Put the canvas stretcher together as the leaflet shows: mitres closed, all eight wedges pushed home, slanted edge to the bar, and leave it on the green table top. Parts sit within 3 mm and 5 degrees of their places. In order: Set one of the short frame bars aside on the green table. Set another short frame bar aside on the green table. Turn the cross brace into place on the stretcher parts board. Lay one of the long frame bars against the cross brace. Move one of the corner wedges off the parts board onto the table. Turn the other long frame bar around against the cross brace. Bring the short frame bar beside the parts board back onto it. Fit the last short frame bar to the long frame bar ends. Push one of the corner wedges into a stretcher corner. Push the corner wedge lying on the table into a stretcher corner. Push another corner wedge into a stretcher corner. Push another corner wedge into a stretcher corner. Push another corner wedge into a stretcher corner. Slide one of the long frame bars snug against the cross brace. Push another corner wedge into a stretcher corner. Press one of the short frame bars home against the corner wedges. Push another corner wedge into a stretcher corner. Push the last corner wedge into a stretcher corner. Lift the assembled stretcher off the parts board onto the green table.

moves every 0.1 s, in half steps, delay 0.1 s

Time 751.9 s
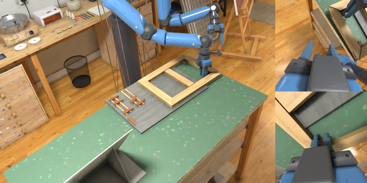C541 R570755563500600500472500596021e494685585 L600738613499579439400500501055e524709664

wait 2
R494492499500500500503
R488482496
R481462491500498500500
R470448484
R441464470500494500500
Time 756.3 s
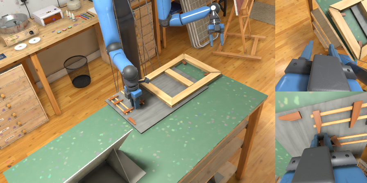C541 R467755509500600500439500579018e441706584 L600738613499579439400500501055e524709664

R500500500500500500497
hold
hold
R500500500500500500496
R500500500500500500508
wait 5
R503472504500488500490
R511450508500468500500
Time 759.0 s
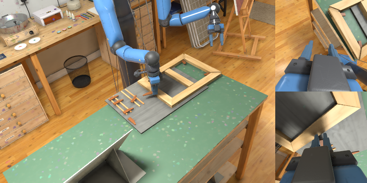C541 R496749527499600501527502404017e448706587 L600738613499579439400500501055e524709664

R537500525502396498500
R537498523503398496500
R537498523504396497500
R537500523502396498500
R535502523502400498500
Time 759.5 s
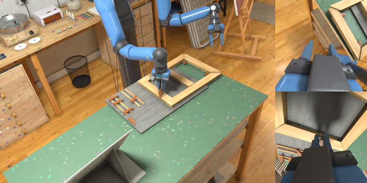C541 R507749534498600503596502472017e451706587 L600738613499579439400500501055e524709664

R528508516502420498500
R519518507502446498500
R510526497500472498500
R503530490
R499520492
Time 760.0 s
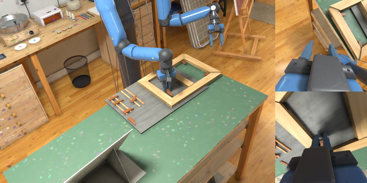C541 R512753536498600503596501527017e454705586 L600738613499579439400500501055e524709664

R500506498
hold
hold
hold
R503500496500504500509
R505500491500506500500
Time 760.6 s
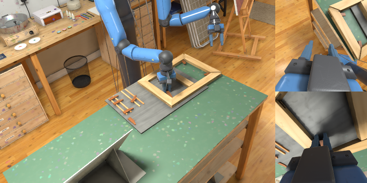C541 R512755535498600503596501526017e454705586 L600738613499579439400500501055e524709664

R505500491500504500500
R505500495
hold
R502498498
R503498496
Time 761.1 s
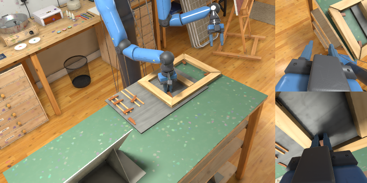C541 R514755533498600503597501523017e455705585 L600738613499579439400500501055e524709664

hold
R501498496
R503498496
R503500496498500498500
R501502496496500497500
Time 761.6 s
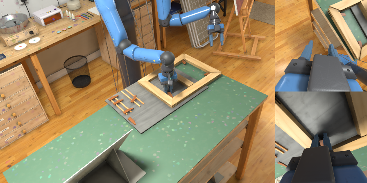C541 R514755532498600503597501523017e456704584 L600738613499579439400500501055e524709664

R500502498496500497500
hold
hold
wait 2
R503500494500500500509
R506502487498500500500
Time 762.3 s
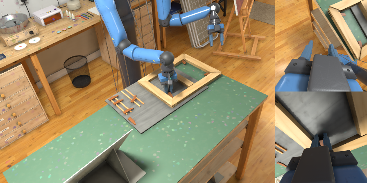C541 R515755532500600501597500523017e455705585 L600738613499579439400500501055e524709664

R508500485
R508500485
R508500485
R508498487
R505498493
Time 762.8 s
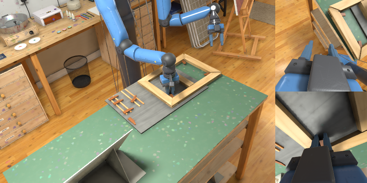C541 R517756528500600500597500523018e458703582 L600738613499579439400500501055e524709664

R502500498
hold
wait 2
R500500502500500500510
R500500500500500500503
R500498500
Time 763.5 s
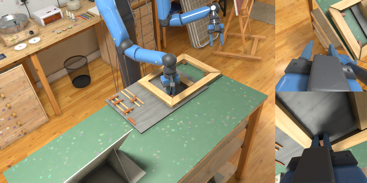C541 R517756527500600500597500523018e459703581 L600738613499579439400500501055e524709664

hold
hold
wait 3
R499492506500500500503
R497480510500504500500
R489460505500518500500
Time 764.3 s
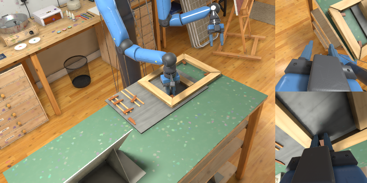C541 R517754528500600500597500523021e459703581 L600738613499579439400500501055e524709664

R478448497500538500500
R463464491500568500500
R451488489502594500500
R447498487502606500500
R447500487500608500500
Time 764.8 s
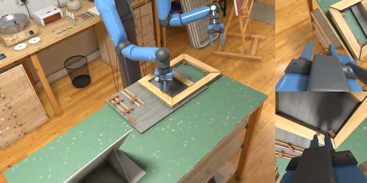C541 R508746526500600500593500463024e455704582 L600738613499579439400500501055e524709664

R447500487500608500500
R445502489500606500500
R447500487500606502500
R447500487502608502500
R447500487500608500500
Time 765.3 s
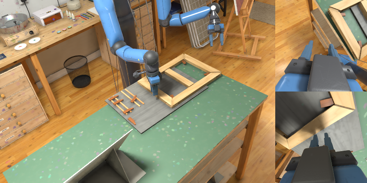C541 R493746523500600500515500401024e448706585 L600738613499579439400500501055e524709664

R445500487500608500500
R445500487500608500500
R447498487500606502500
R447500489500606502500
R447500489500608500500
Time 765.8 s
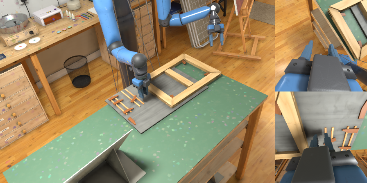C541 R478746519500600500422500437024e443707588 L600738613499579439400500501055e524709664

R447500487500608500500
R445502487500606500500
R447514487500604500500
R453524490500596500500
R471518494500560502500
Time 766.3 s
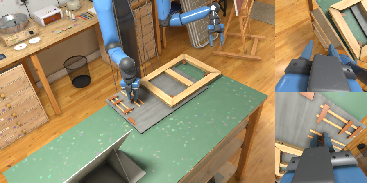C541 R463748515500600500406500533024e440708589 L600738613499579439400500501055e524709664

R490506497500520502500
R500500498500502500500
hold
hold
R500510500
R500520502
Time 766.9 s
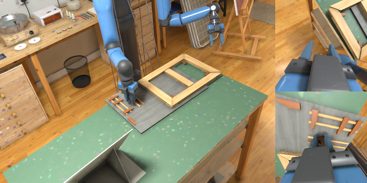C541 R461750515500600500413500549024e439708590 L600738613499579439400500501055e524709664

R500522502
R500518500
R500510500
hold
hold
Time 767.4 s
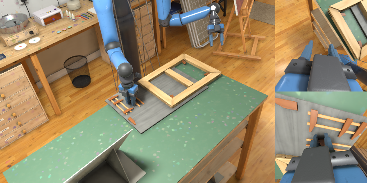C541 R461755515500600500413500549024e439708591 L600738613499579439400500501055e524709664

R500500500500500500497
hold
R500500500500500500496
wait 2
R500500500500500500497
hold
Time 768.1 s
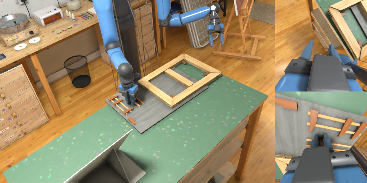C541 R461755515500600500413500549018e439708591 L600738613499579439400500501055e524709664

hold
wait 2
R509474511500486500491
R523452525500468500491
R544466546500436500492
R564490567500408498500
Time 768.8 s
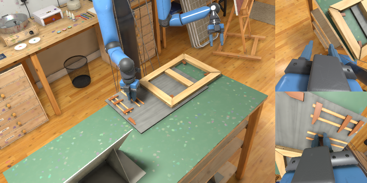C541 R465748519500600500405500533017e439708592 L600738613499579439400500501055e524709664

R571498576502396498500
R573500576502394498500
R573502576501394496500
R573502576501394496500
R571500576500394498500
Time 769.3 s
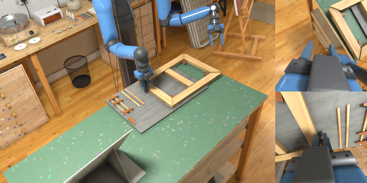C541 R484748539501600500421501438017e437709600 L600738613499579439400500501055e524709664

R573500576501394496500
R573500576501394496500
R569502574501398496500
R555508560501418496500
R533516539500444498500
